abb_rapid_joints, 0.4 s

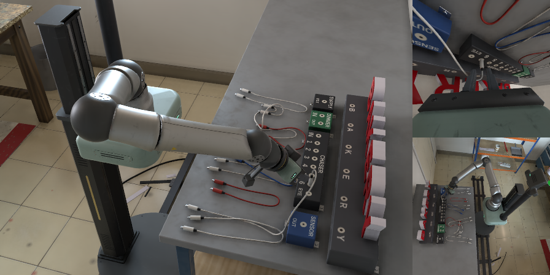R joints 77 67 74 115 -56 26 -26, 567 -91 922, 49 46 -74, -69 73 0, 23. Torso joints 532. Base. Camera 589 -947 1764, -24 72 -65, 96 28 -4
MoveAbsJ [77.2,66.9,73.8,115.3,-56.0,26.0,-25.7], vmax, fine, tool0;
g_MoveTo 22.6;
Set_torso [532.1];
Set_base [0.0,0.0,0.0];

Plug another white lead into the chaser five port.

MoveAbsJ [78.1,54.2,73.0,117.4,-52.7,34.7,-18.8], vmax, fine, tool0;
g_MoveTo 29.6;
Set_base [0.0,0.2,0.0];
